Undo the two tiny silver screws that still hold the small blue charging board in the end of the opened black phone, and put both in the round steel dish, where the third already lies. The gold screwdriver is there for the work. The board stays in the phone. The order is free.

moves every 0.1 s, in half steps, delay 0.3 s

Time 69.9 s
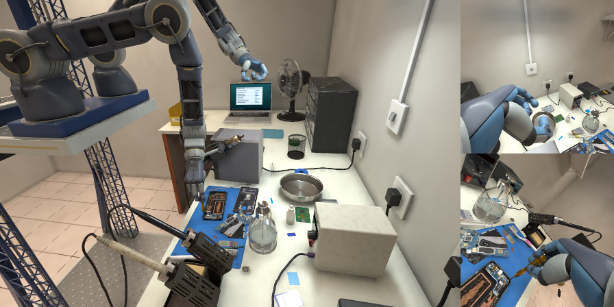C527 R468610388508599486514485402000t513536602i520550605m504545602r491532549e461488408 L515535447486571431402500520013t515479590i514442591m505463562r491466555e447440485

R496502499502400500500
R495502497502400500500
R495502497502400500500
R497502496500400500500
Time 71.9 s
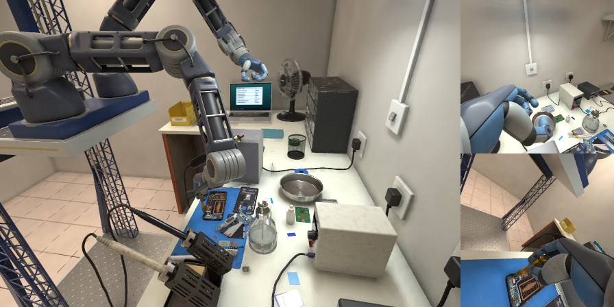C527 R469610388487599508440485578000t513536602i520550605m504545602r491532549e462509412 L515535447486571431402500520013t515479590i514442591m505463562r491466555e447440484

hold
hold
R498498502
R498494502
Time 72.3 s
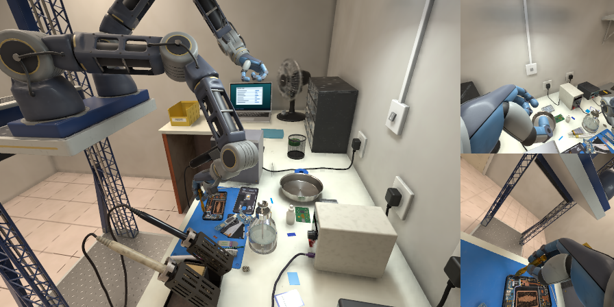C527 R469610388485599504421485560000t513536602i520550605m504545602r491532549e461511417 L515535447486571431402500520013t515479590i514442591m505463562r491466555e447440485

R500492502
R500488500
R498488500
R498490500
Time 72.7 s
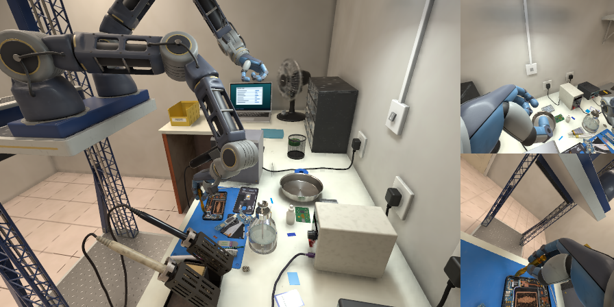C527 R469609388485599504421485560000t513536602i520550605m504545602r491532549e461511418 L515535447486571431402500520013t515479590i514442591m505463562r491466555e447440485

hold
hold
hold
Rt499495504
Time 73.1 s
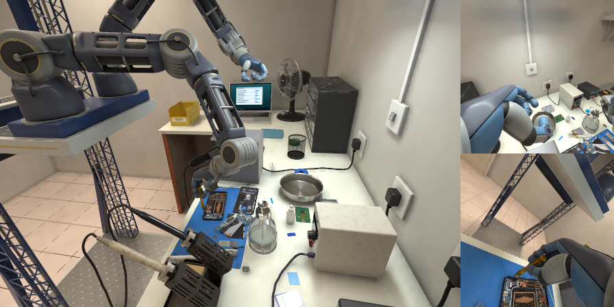C527 R469607388485599504421486560000t513536602i520550605m504545602r491532549e461509418 L515535447486571431402500520013t515479590i514442591m505463562r491466555e447440485

Rt499496504
hold
Rt500498501i499494498m500502501
Rt500501499
Rt500502498
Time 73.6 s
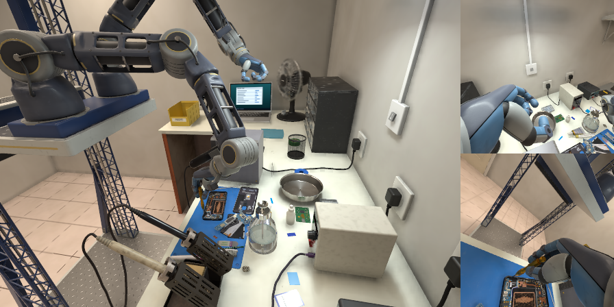C527 R469607388485599504421485560002t512532605i520549605m504543602r491532549e461509418 L515535447486571431402500520013t515479590i514442591m505463562r491466555e447440485

hold
hold
hold
hold
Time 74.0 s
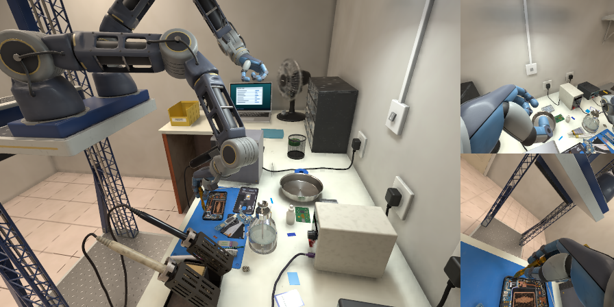C527 R469607388485599504421485560002t512531605i520547605m504543602r491532549e461509418 L515535447486571431402500520013t515479590i514442591m505463562r491466555e447440485

R500474500502514500500 L493500493
R504448497502534502500 L490502483
R514430496504556501500 L484504472
R524424497505574503500 L481508466
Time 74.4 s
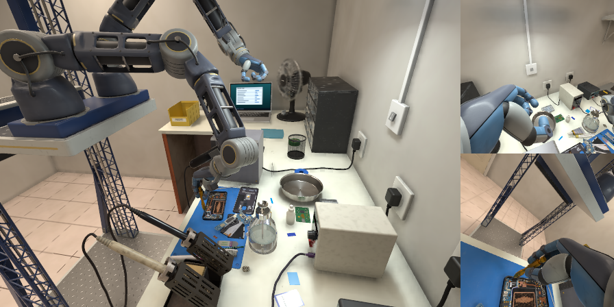C527 R469605388485599505424485563002t512531605i520547605m504544602r491532549e461508417 L514536446486571431402500520013t515479590i514442591m505463562r491466555e447440484

R532434497504582501500e499442462 L479508465
R536448501502582500500 L481510464
R538458501500582500500 L480510462
R540460500500582500500 L480512462
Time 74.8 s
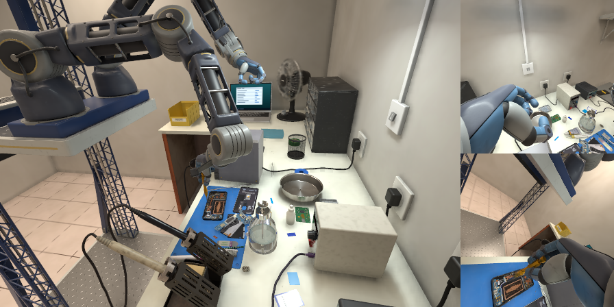C527 R475591388489598515464482592002t512531605i520547605m504544602r491532549e462494409 L511537440486571431402500520013t515479590i514442591m505463562r491466555e447439482

R540462498502582500500 L481512464
R540462496502582500500e488450500 L483512464
R540462494502582502500e485450510 L483514464
R538464495505582503500e484450512 L483516464
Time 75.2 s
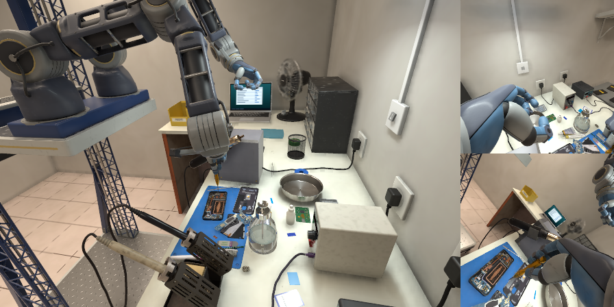C527 R484582388499598519524482595002t512531605i520547605m504544602r491532549e460483405 L507540432486571431402500520013t515479590i514442591m505463562r491466555e448439479

R529468494515580506500e484456500 L485516466
R521472493527576508500e488466488 L485516464
R512476488538570513500e492478473 L485518466
R505482489546564514500e495486462 L485518466
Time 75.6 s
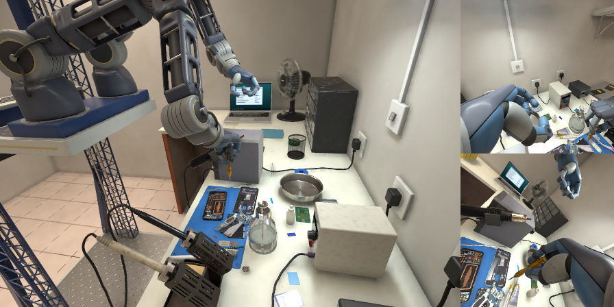C527 R492575387508598520570480568002t512531605i520547605m504544602r491532549e457474407 L505543425486571431402500520013t515479590i514442591m505463562r491466555e450441476

R499486490552560513500e495494452 L487520466
R497488490556556512500e497498450 L489520467
R495490493552548511500 L490520471
R491494493546540508500 L491516477
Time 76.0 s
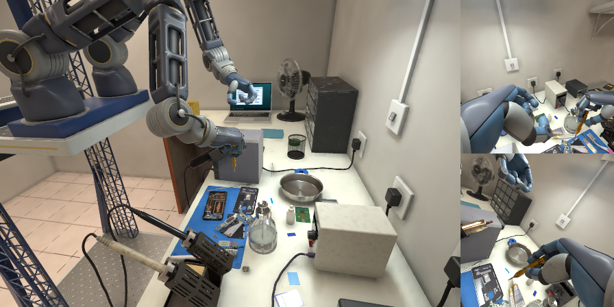C527 R495571385516587547597477510002t512531605i520547605m504544602r491532549e455468399 L502548416486571431402500520013t515479590i514442591m505463562r491466555e453444470

R491496495535530505500 L493512483
R493498497525520504500 L496508488
R496498499512510502500 L497504492
hold
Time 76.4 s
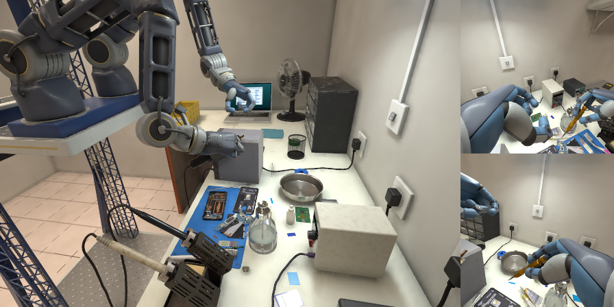C527 R494569385529568567595486473002t512531605i520547605m504544602r491532549e454469390 L500552411486571431402500520013t515479590i514442591m505463562r491466555e455446466

R498498500
hold
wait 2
L498496502
hold
